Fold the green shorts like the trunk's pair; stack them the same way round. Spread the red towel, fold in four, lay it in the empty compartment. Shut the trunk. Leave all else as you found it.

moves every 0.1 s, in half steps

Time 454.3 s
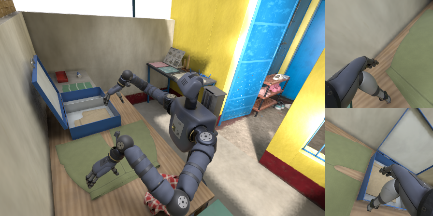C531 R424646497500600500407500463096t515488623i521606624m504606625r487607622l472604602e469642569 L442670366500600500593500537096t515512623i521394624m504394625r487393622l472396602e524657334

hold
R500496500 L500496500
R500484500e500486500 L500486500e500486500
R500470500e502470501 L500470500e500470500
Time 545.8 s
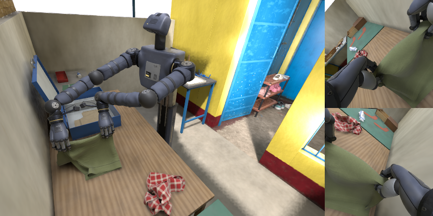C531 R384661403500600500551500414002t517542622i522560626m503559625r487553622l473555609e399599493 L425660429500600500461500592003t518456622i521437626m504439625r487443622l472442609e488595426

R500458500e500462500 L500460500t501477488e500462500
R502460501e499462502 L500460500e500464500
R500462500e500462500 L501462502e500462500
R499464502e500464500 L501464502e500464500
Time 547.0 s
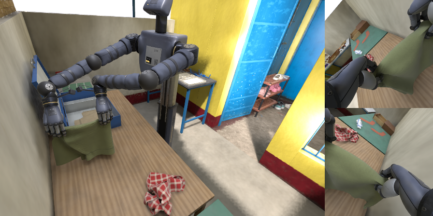C531 R384636403500600500551500414002t517542622i522560626m503559625r487553622l473555609e399574493 L424636429500600500461500592003t518456622i521437626m504439625r487443622l472442609e488570426

R502468501e505462497 L501468502e499464502
R502474501e510466494 L501474502e499470502
R500486500e507480496 L502484501e499482502
hold
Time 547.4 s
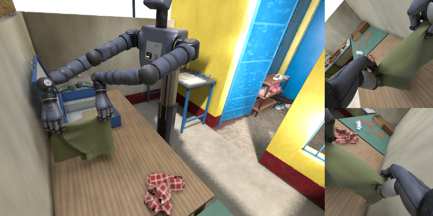C531 R384632403500600500551500414002t517542622i522560626m503559625r487553622l473555609e400568492 L425632429500600500461500592003t518456622i521437626m504439625r487443622l472442609e488564426

hold
hold
hold
hold
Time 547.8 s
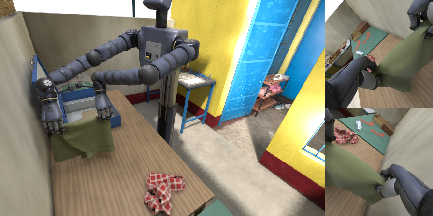C531 R384632403500600500551500414002t517542622i522560626m503559625r487553622l473555609e400568492 L424632429500600500461500592003t518456622i521437626m504439625r487443622l472442609e488564426

R498492506500508500500 L504494501500506500500
R496488514500514500500 L506490500500514500500
R494488521500516500500 L506488500500516500500
R496488524500516500500 L506486502500518500500
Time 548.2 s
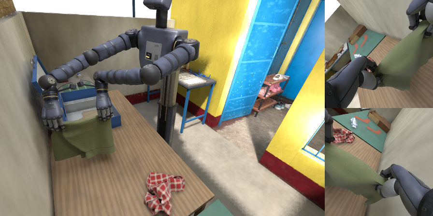C531 R383630405500600500544500410002t517542622i522560626m503559625r487553622l473555609e393569500 L425630429500600500469500595003t518456622i521437626m504439625r487443622l472442609e489563424

R498486524500518500500 L508484500500518500500
R499484527500518500500 L511484499500516500500
R499482527500516500500 L511484499500516500500
R499482529500516500500 L511482497500516500500
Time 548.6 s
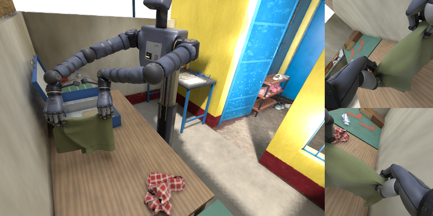C531 R383628411500600500532500405002t517542622i522560626m503559625r487553622l473555609e384569510 L427627429500600500481500598002t518455621i521437626m504439625r487443622l472442609e493560421

R499482529500516500500 L511482499500516500500
R499482529500518500500 L511482499500516500500
R501482527500518500500 L511482499500518500500
R501482527500516500500 L511482499500518500500
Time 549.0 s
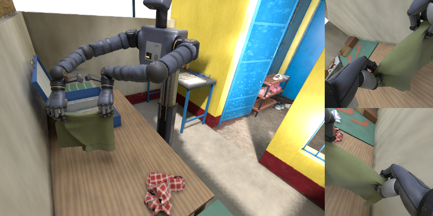C531 R383624418500600500518500402002t517542622i522560626m503559625r487553622l473555609e379566519 L430623428500600500496500600002t518455621i521437626m504439625r487443622l472442609e497557417

R503482528500516500500 L511482499500518500500m501509496e518480486
R505482528500516500500 L511482499500516500500e518478486
R506480531500518500500 L512480501500516500500e518478486
R508478531500518500500 L515480500500516500500
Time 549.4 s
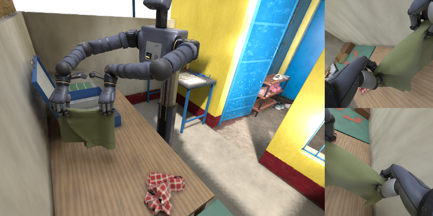C531 R383620424500600500505500400002t517542622i522560626m503559625r487553622l473555609e375564526 L432620428500600500508500600002t519455621i521437626m504439625r487444622l472442609e501553414

R512478532501516498500 L513478499500518500500
R514480535501516498500 L513478499500518500500
R516480533500518500500e489482528 L513478499500516500500
R516480533502518501500 L515480500500516500500
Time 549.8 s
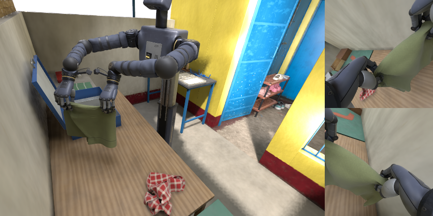C531 R387615431500600500492500400002t517542622i522560626m503559625r487553622l473555609e372561533 L434615428500600500521500598002t519455621i520437626m504439625r487444621l472442609e506549411

R517480531502516501500 L515480500500518500500
R515482531500516500500 L513482499500518500500
R514482526500516500500 L511482499500516500500
R512484524500518500500 L508484500500516500500
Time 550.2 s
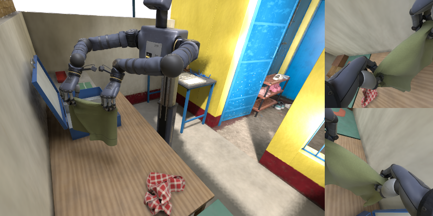C531 R390612437500600500480500402002t517542622i522560626m503559625r487553622l473555609e371559538 L437611428500600500534500594002t519455621i520437626m504439625r487444621l472442609e511546409

R511488520500518500500 L506488500500518500500
R510492515502516501500 L506490500500516500500
R506494508 L504494499500510500500
hold
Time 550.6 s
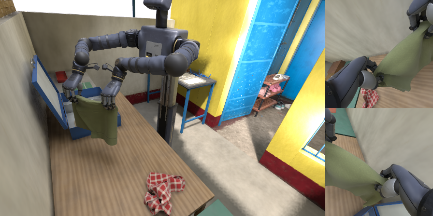C531 R391610440500600500471500404002t517542622i522560626m503559625r487553622l473555609e370559539 L438610427500600499542500591002t519455621i520437626m504439625r487444621l472442609e515545408

hold
hold
hold
L502498501
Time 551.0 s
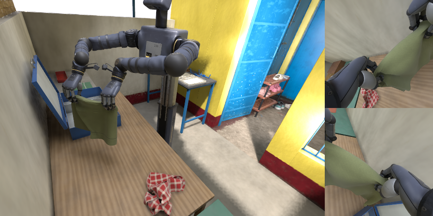C531 R391610440500600500471500404002t517542622i522560626m503559625r487553622l473555609e370559539 L438610427500600499543500590002t519455621i520437626m504439625r487444621l472442609e515545408

hold
hold
hold
hold
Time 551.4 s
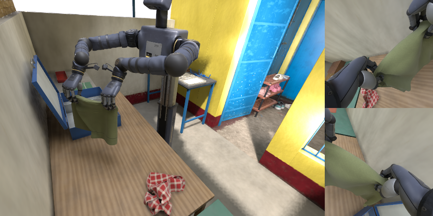C531 R391610440500600500471500404002t517542622i522560626m503559625r487553622l473555609e370559539 L438610427500600500543500590002t519455621i520437626m504439625r487444621l472442609e515545407

hold
R499498502500502500500
hold
hold
hold
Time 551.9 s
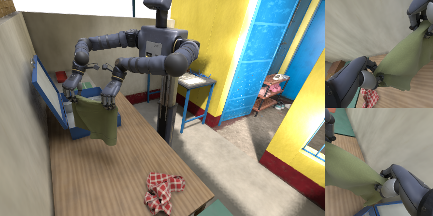C531 R391610440500600500470500405002t517542622i522560626m503559625r487553622l473555609e370559539 L438610427500600500543500590002t519455621i520437626m504439625r487444621l472442609e515545407

hold
hold
hold
hold
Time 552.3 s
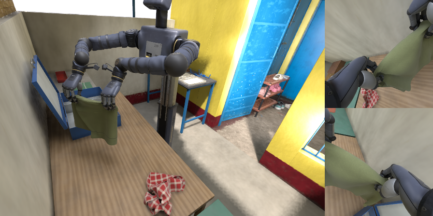C531 R391610440500600500470500405002t517542622i522560626m503559625r487553622l473555609e370559539 L438610427500600500543500590002t519455621i520437626m504439625r487444621l472442609e515545407

hold
hold
hold
hold
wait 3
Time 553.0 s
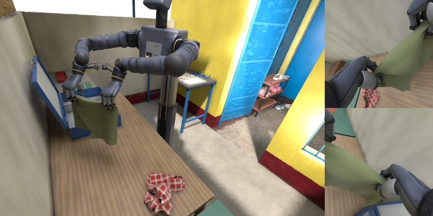C531 R391610440500600500470500405002t517542622i522560626m503559625r487553622l473555609e370559539 L438610427500600500543500590002t519455621i520437626m504439625r487444621l472442609e515545407

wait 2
B500500499
B500500493
B500500482
B500500469
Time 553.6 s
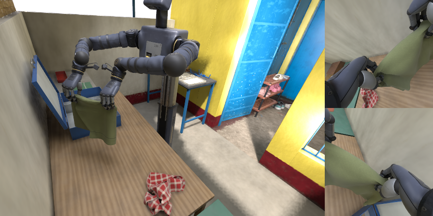C531 R389610442500600501468500405002t517542622i522560626m503559625r487553622l473555609e370559542 L436610429500600500545500589002t519455621i520437626m504439625r487444621l472442609e513545407

B500500458
R497500505 L497498505 B500500448
R497500505 B500500440
B500500433
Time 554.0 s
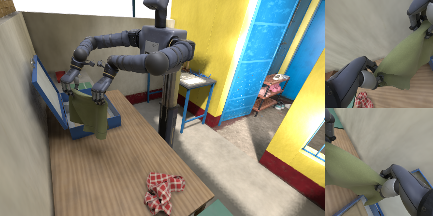C531 R376610461500600501454500411002t517542622i522560626m503559625r487553622l473555609e373559563 L420610441500600500558500582002t520455621i520437626m504439625r487444621l472442609e493545408

R501498502 B500500428
R501498502 L501498502 B500500424
B500500422
B500500423
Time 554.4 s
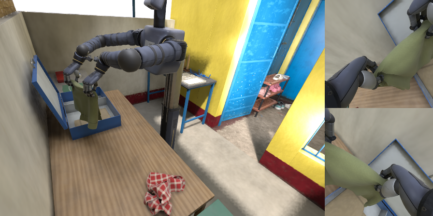C531 R363610492500600501435500424002t517542622i522560626m503559625r487553622l473555609e383559592 L402610463500600500574500567002t520455621i520437626m504439625r487444621l472442609e465545414

B500500426
B500500430
B500500436
B500500444
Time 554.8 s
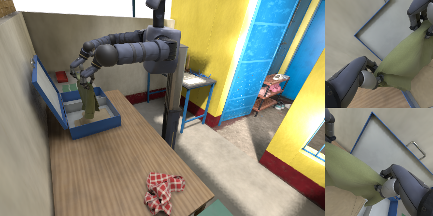C531 R358610524500600500421500439002t517542622i522560626m503559625r487553622l473555609e398559617 L389610487500600499587500549002t520455621i520437626m504439625r487444621l472442609e441545426

B500500454
R501498496500500500500 L501500496 B500500465
B500500476
B500500488
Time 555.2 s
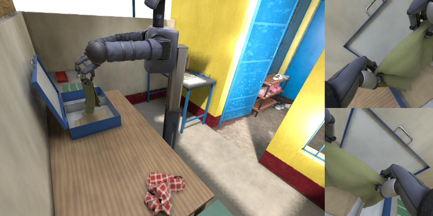C531 R358610541500600500414500448002t517542622i522560626m503559625r487553622l473555609e408559628 L384610500500600499592500539002t520455621i520437626m504439625r487444621l472442609e429545434

R502498494 L503498495
hold
hold
hold
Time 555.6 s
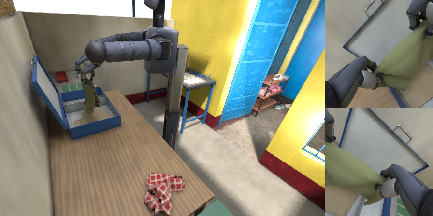C531 R358610540500600500414500449002t517542622i522560626m503559625r487553622l473555609e409559629 L384610500500600500592500539002t520455621i520437626m504440625r487444621l472442609e428545434

hold
hold
hold
hold
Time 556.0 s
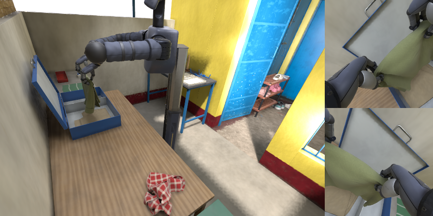C531 R358610541500600500414500449002t517542622i522560626m503559625r487553622l473555609e409559629 L384610500500600499592500539002t520455621i520437626m504440625r487444621l472442609e428545434

hold
hold
hold
hold
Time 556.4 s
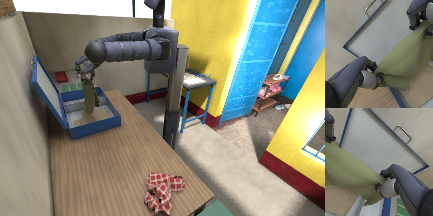C531 R358610541500600500414500449002t517542622i522560626m503559625r487553622l473555609e409559629 L384610500500600499592500539002t520455621i520437626m504440625r487444621l472442609e428545434

hold
hold
hold
hold
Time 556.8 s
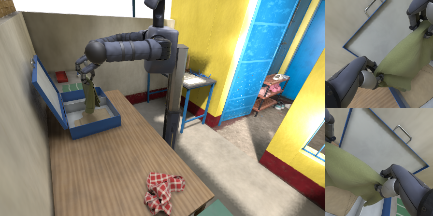C531 R358610541500600500414500449002t517542622i522560626m503559625r487553622l473555609e409559629 L384610500500600499592500539002t520455621i520437626m504440625r487444621l472442609e428545434

hold
hold
hold
hold
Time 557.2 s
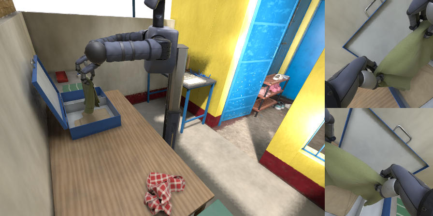C531 R358610541500600500414500449002t517542622i522560626m503559625r487553622l473555609e409559629 L384610500500600499592500539002t520455621i520437626m504440625r487444621l472442609e428545434

hold
hold
hold
hold
